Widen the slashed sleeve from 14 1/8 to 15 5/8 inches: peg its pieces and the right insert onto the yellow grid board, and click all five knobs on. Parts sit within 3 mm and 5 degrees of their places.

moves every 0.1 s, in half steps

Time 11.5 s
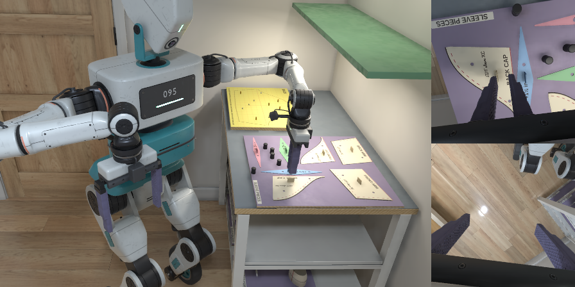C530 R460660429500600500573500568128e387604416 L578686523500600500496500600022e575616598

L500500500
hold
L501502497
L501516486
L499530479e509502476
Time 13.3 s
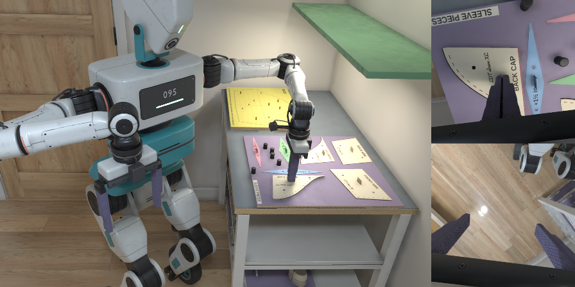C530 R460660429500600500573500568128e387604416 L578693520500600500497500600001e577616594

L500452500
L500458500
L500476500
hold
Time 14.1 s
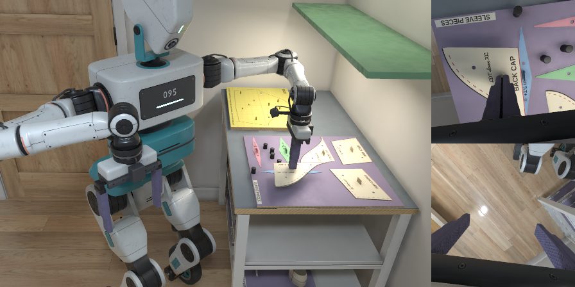C530 R460660429500600500573500568128e387604416 L578682524500600500492500600001e575614599

L508484595500476500500
L507490605500474500500
L506494608501472502500
L506498608501472502500
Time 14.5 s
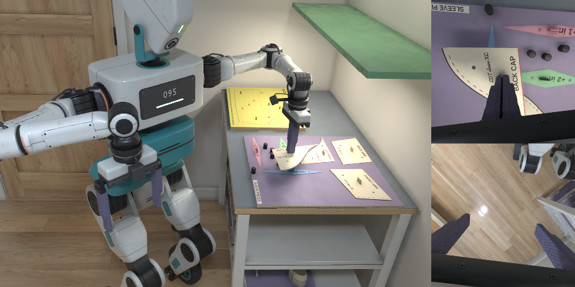C530 R460660429500600500573500568128e387604416 L580679547500600499473501596001e562615620

L504500609503472501500
L504500609502474499500
L504500609502474499500e413514561
L504500609501472502500
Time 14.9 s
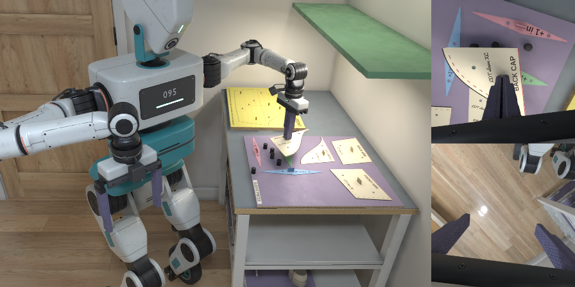C530 R460660429500600500573500568128e387604416 L581679571500600500453500588001e544617636

L504500609501472502500
L502500608502474499500
L502500608502474499500e421508528
L502500608503472501500e427512522
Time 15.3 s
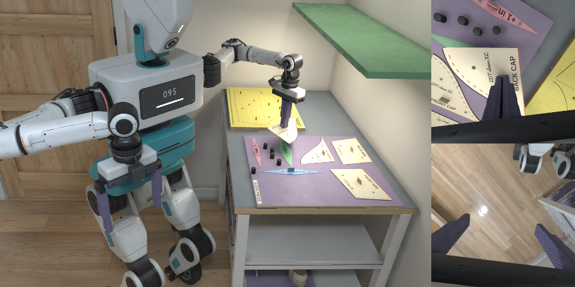C530 R460660429500600500573500568128e387604416 L581679595500600499436501577001e525619644

L500500609501472502500
L500500609502474499500
L500500609502474499500
L499498608502472499500e461500505
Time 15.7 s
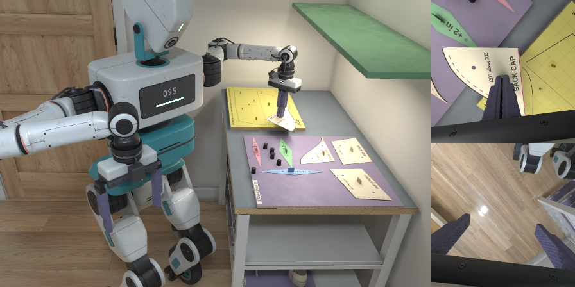C530 R460660429500600500573500568128e387604416 L581679619500600500421500562001e512619647

L499498608502472499500e469506502
L497500609503474501500e473500502
L497500609500474500500e482494501
L496500610502472499500e491500501
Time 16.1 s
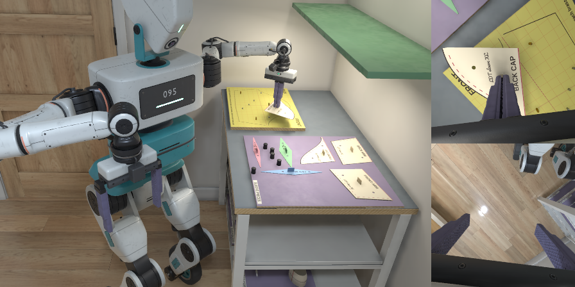C530 R460660429500600500573500568128e387604416 L580679643500600499410500544001e506619648

L497498609502472499500
L495500608502472499500
L495502608503472501500
L495504608503474501500e525494499
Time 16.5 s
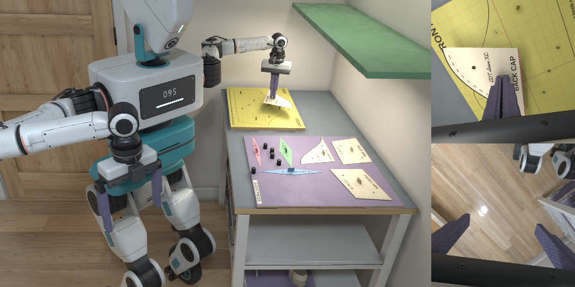C530 R460660429500600500573500568128e387604416 L579679667500600499403500524001e507618648

L496508607502474499500e534498498
L496518603502474499500e541504494
L495526594503476501500
L498532567503480501500
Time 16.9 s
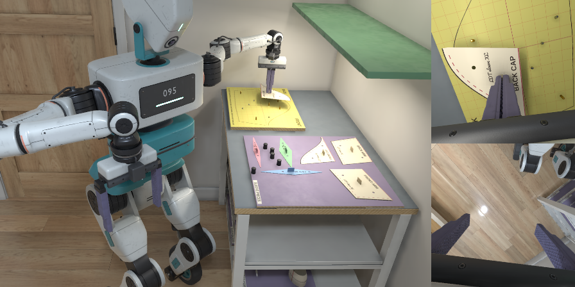C530 R460659429500600500573500568128e387603416 L577682687500600499400500507001e516618646

L499530538504486500500
L500516516
L500506504
hold
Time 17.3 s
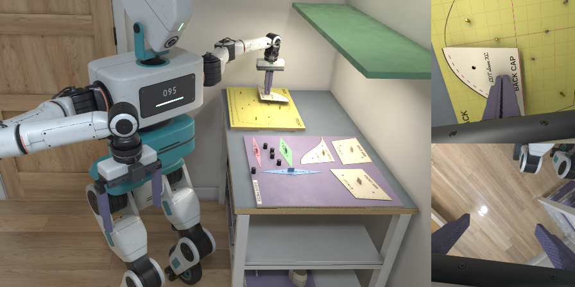C530 R460660429500600500573500568128e387603416 L577687695500600500400500498001e519619646

hold
L502510499
L502518499
L503522501
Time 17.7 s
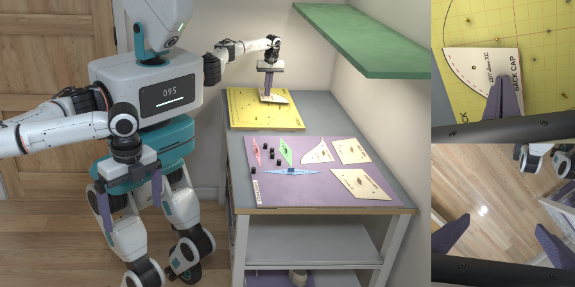C530 R460660429500600500573500568128e387603416 L577689695500600501400500498001e519620646

L501520502
L501516502
L501510502
hold
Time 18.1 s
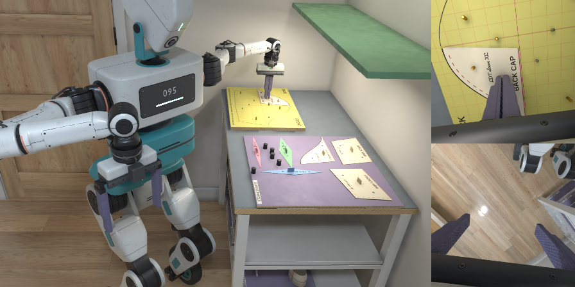C530 R460660429500600500573500568128e387603416 L577692695500600501400500498001e520622645

hold
L500504500500500500521
hold
hold
hold
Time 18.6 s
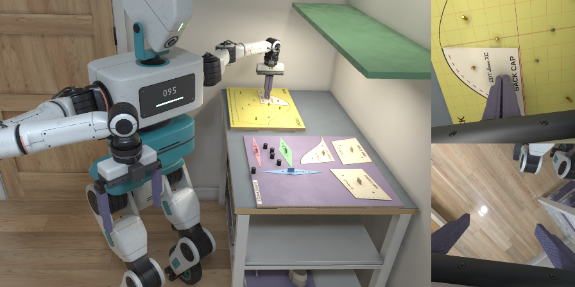C530 R460660429500600500573500568128e387603416 L577692695500600500400500498005e521622645

hold
hold
L500494500
L500478500
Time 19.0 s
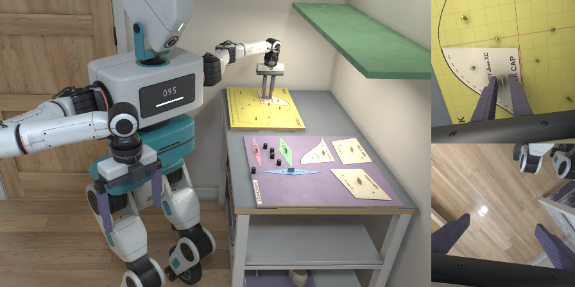C530 R460660429500600500573500568128e387603416 L577692695500600500400500498022e520622645

L504460495
L517450474
L530452449
L544464429e498490501
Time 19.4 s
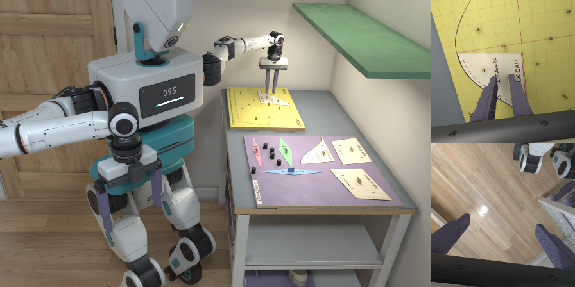C530 R460660429500600500573500568128e387603416 L581683689500600501400500498022e519617646

L550476416e506502499
L554488412497498499500
L554496412
L556500411
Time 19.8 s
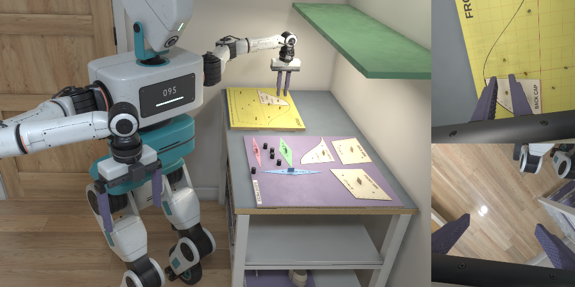C530 R460660429500600500573500568128e387603416 L591679673500600500400500497022e522617645

L556500411500500500500e536504490
L556500411e541506487
L556500411e546504484
L553500410e545498482
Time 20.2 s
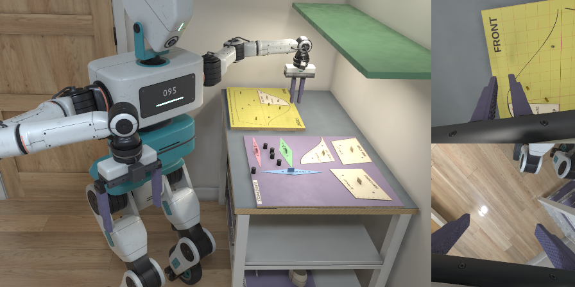C530 R460660429500600500573500568128e387603416 L605679651500600501400500497022e530618643

L553500410500498500500e548498479
L554500412e556496473
L556500411e556496469
L554500412
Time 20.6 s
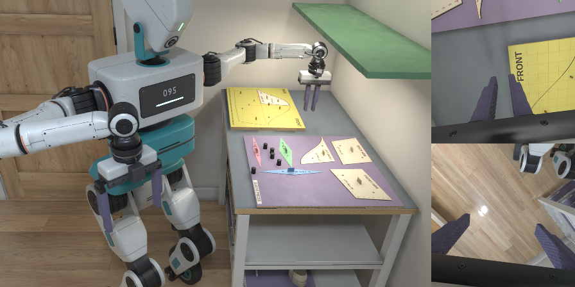C530 R460660429500600500573500568128e387603416 L617679631499600501400499496022e543617637

L554500412
L555500413499498498500
L554500412
L554500412
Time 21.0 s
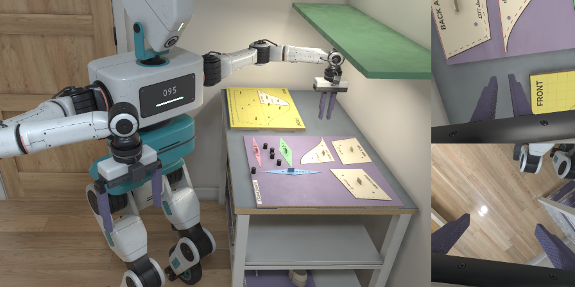C530 R460660429500600500573500568128e387603416 L629679611500600501400500495022e556615627

L556500411
L556504411
L554508412
L552514415500498500500
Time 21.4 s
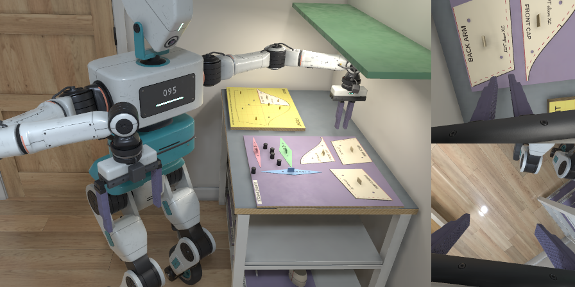C530 R460660429500600500573500568128e387603416 L641680592500600500400500495022e569614611

L548520425
L535524446499500498500
L519526470
L509516488
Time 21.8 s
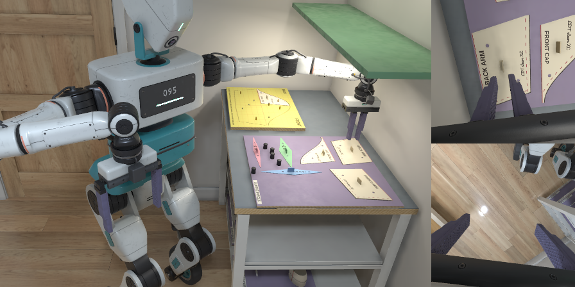C530 R460660429500600500573500568128e387603416 L649685579500600500400500495022e576615596

hold
hold
hold
L496514486500502500500
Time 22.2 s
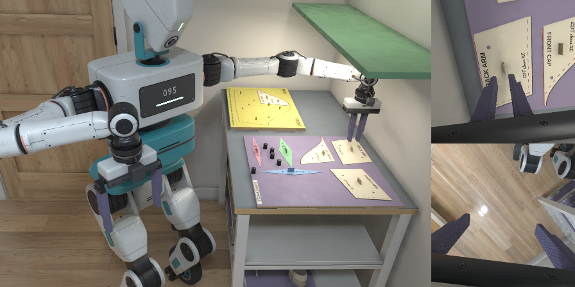C530 R460660429500600500573500568128e387603416 L649686579500600500400500495022e576615596

L493528472500504500500
L494536478500504500500e502506496
L499536494e503504493
L500524500
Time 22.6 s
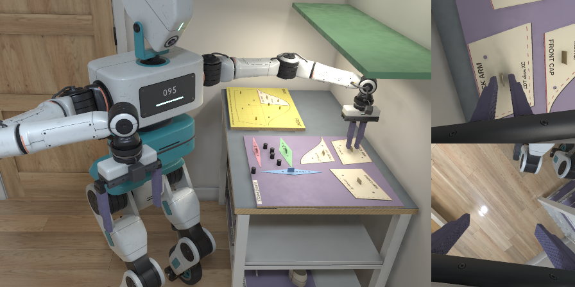C530 R460660429500600500573500568128e387603416 L648693575500600500400500497022e577617595

L500512500
hold
hold
L500500500500500500478
hold
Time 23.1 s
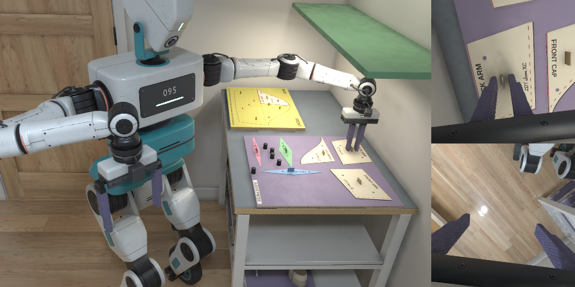C530 R460660429500600500573500568128e387603416 L648695575500600500400500497022e577617595

hold
hold
hold
hold
L500496500
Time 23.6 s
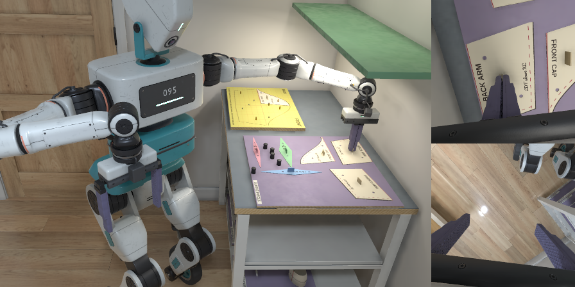C530 R460660429500600500573500568128e387603416 L648695575500600500400500497001e577617595

L500478500
L500458500
L500452500
L500458500
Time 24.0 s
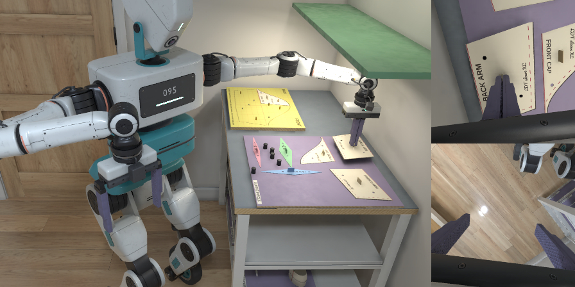C530 R460660429500600500573500568128e387603416 L648688575500600500400500497001e576615596

L500476500
L500492500
hold
hold
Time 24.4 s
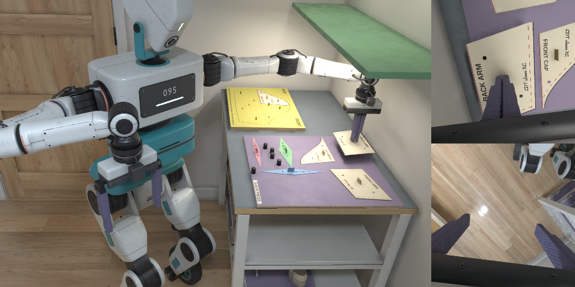C530 R460660429500600500573500568128e387603416 L648684575500600500400500497001e576614596

L490488515
L477478535
L461478560
L450484576
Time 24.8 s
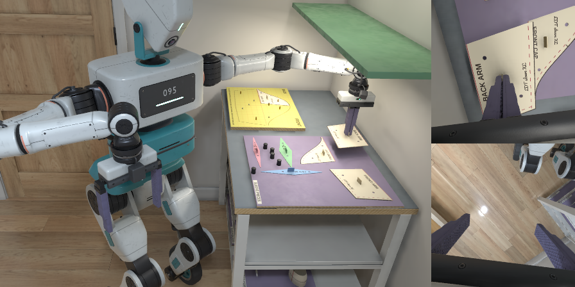C530 R460660429500600500573500568128e387603416 L644681582500600500400500497001e572613606

L445490587
L443494588
L443498588
L440500587e436510564
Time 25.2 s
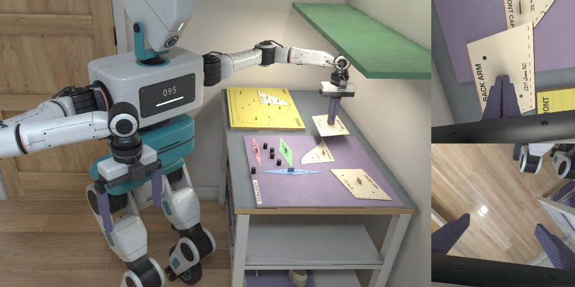C530 R460660429500600500573500568128e387603416 L630679604501600500400501497001e559614624

L440500587e434514558
L439500585500502500500e434514553
L439500585e431512548
L437500586e436510541
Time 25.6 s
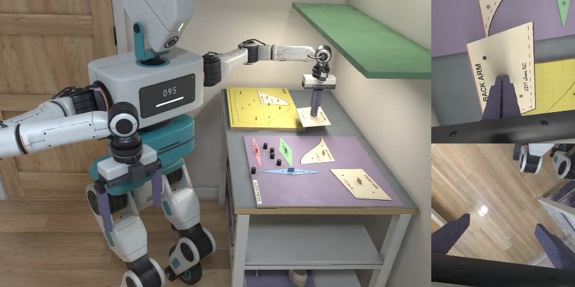C530 R460660429500600500573500568128e387603416 L616679623501600500400501498001e544617636

L438500584e433510535
L438502584
L436500585
L436498585e436504522
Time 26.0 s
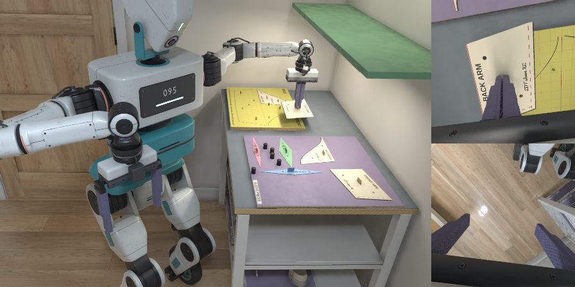C530 R460660429500600500573500568128e387603416 L602679642501600500400501498001e528618643

L435500583e439504518
L435500583e441504514
L435500583501500502500e443500510
L434500581e451500508
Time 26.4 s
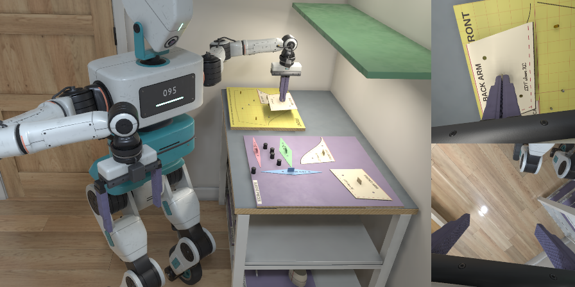C530 R460660429500600500573500568128e387603416 L587679660501600500400501498001e515619647

L434500581e452500505
L434500581
L432500580
L432502580
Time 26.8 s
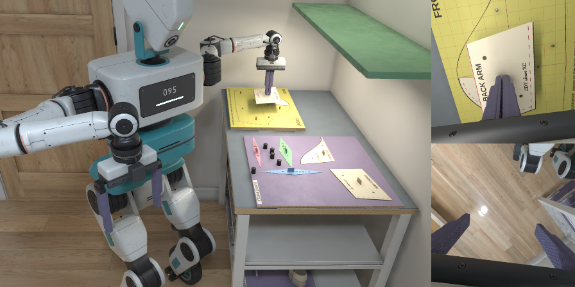C530 R460660429500600500573500568128e387603416 L572679678500600500400500498001e504618648

L430504579e470498501
L432510578500502500500e477504500
L435518574e484504500
L439524566e491510501
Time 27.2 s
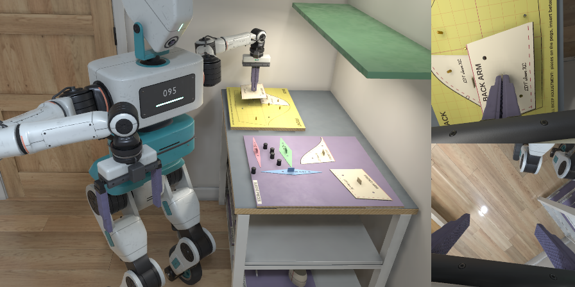C530 R460660429500600500573500568128e387603416 L557682694501600499400501499001e499618648

L458530546e495514499
L476528526
L491516512
hold
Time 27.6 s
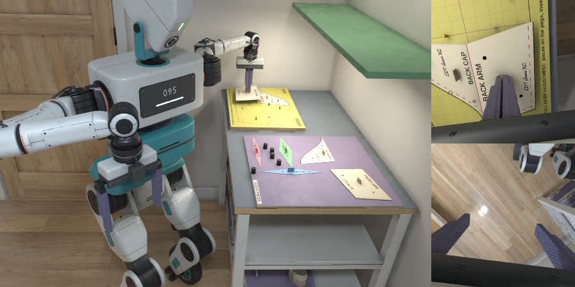C530 R460660429500600500573500568128e387603416 L553687700501600500400501499001e498621647

hold
hold
hold
L499510498
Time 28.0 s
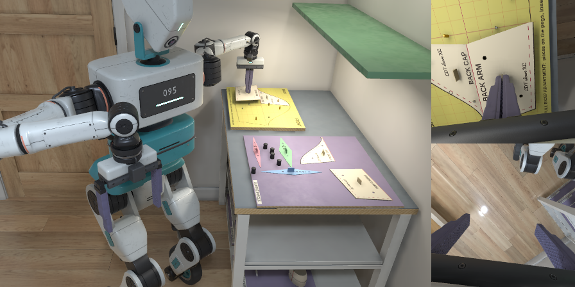C530 R460660429500600500573500568128e387603416 L553687699500600500400500499001e498621647

L499518498
L500522500
L499520503
L498514501
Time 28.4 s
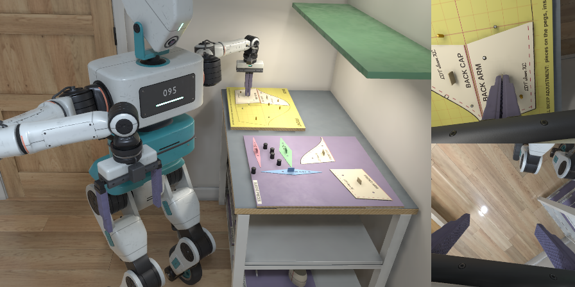C530 R460660429500600500573500568128e387603416 L553691699500600500400500499001e498623647

L500510500
hold
hold
L500504500500500500521
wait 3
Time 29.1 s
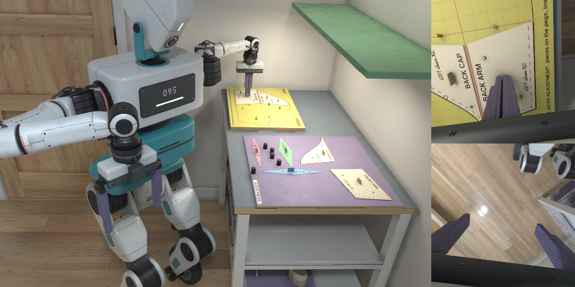C530 R460660429500600500573500568128e387603416 L553692699500600500400500499001e498623647

hold
hold
L500494500
L500476500
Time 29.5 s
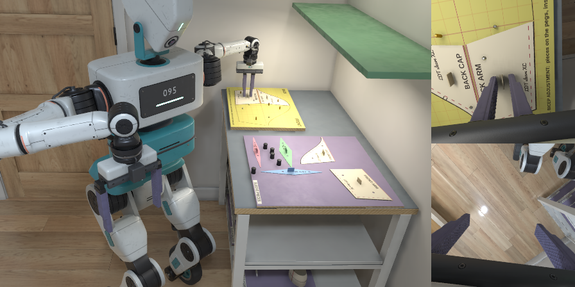C530 R460660429500600500573500568128e387603416 L553692699500600500400500499022e498623647

L505458497
L527450479500498500500
L554452458
L570466442501498502500e530488503
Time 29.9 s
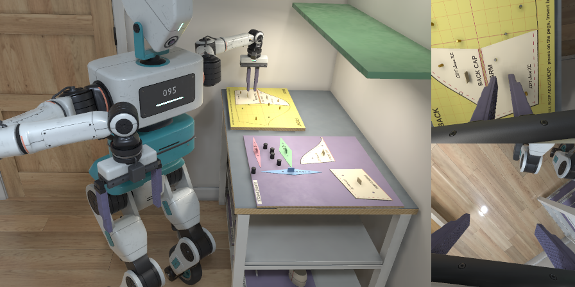C530 R460660429500600500573500568128e387603416 L557683696501600500400501498022e500618648

L578480432500496500500e536500502
L581490429e539502500
L580496427500496500500e546504498
L578500423
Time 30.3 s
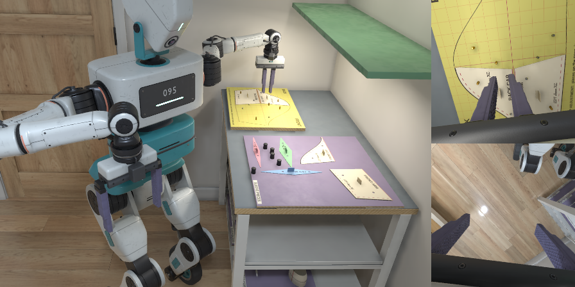C530 R460660429500600500573500568128e387603416 L576679680500600501400500495022e508618647

L577500422497498499500
L574500421497498499500
L570500419500496500500e552504490
L568500415e553508487
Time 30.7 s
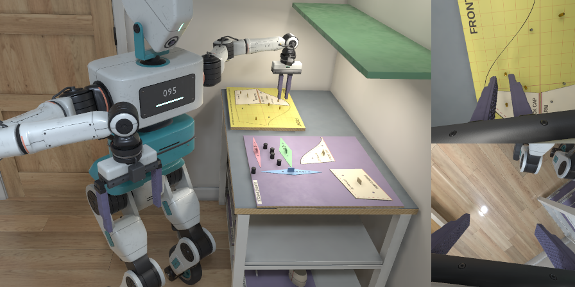C530 R460660429500600500573500568128e387603416 L592679662500600501400500493022e520618646

L567500413499498498500
L564500413499498498500
L561500410500496500500
L560500409e557502475
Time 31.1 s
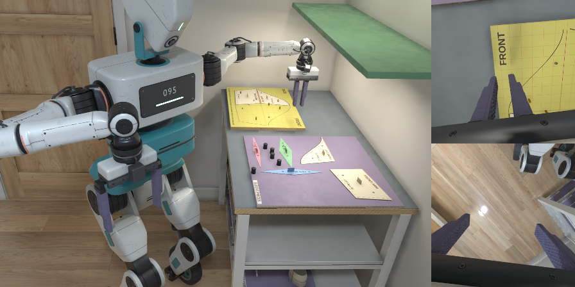C530 R460660429500600500573500568128e387603416 L607679642500600501400500490022e532617642

L557500408499498498500
L553498405499498498500
L548498404500496500500
L547500402
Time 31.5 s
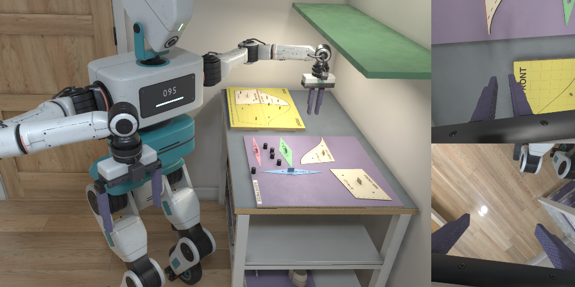C530 R460660429500600500573500568128e387603416 L619679622500600501401500488022e545616635

L543502400497498499500
L540500399497498499500
L537498399499496498500
L535500398
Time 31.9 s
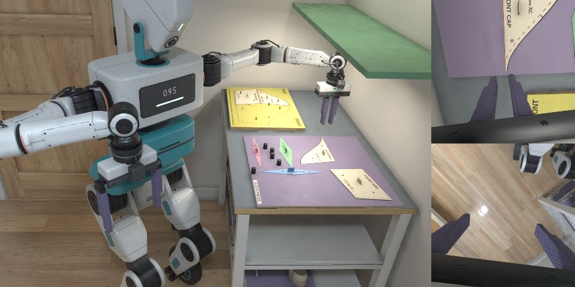C530 R460660429500600500573500568128e387603416 L628679599500600500401500486022e557614625

L532500397500498500500
L528500395500498500500
L525500394500496500500
Re500502500 L521500394e540490434
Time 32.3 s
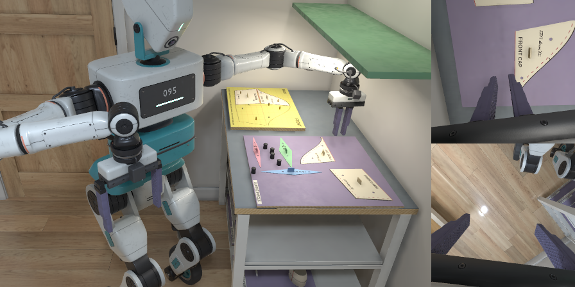C530 R460660429500600500573500568128e387603416 L634679576500600500401500484022e569614612

L518500394499498498500
L517498392499498498500
L513502392500496500500
L510504392
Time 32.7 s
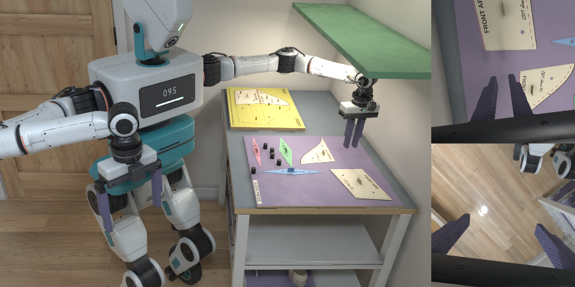C530 R460660429500600500573500568128e387603416 L638679552499600500402500481022e576612595

L508506393499498498500
L504514397499498498500
L501520404499498498500
L500524430499498498500
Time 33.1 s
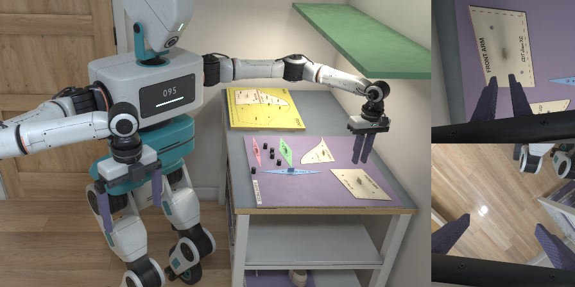C530 R460660429500600500573500568128e387603416 L639682530500600500402500480022e580613577

L501526460
L501516483
hold
hold
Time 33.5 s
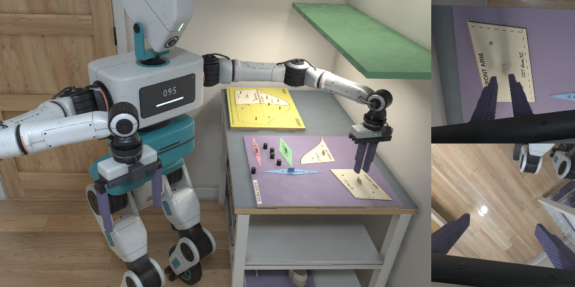C530 R460660429500600500573500568128e387603416 L639686524500600500402500479022e581615571

L501500502
hold
hold
L497516488500498500500
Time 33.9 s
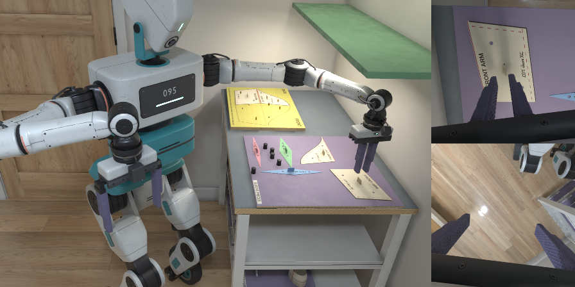C530 R460660429500600500573500568128e387603416 L639686524501600500402501479022e581615572

L493532476
L496538481501498502500
L499536494
L500524500
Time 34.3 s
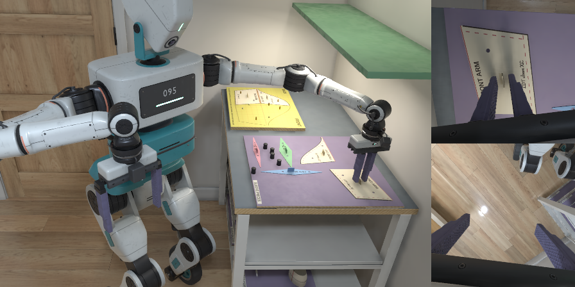C530 R460660429500600500573500568128e387603416 L638694521500600501402500478022e580618568

L500512500
hold
hold
L500500500499500498478
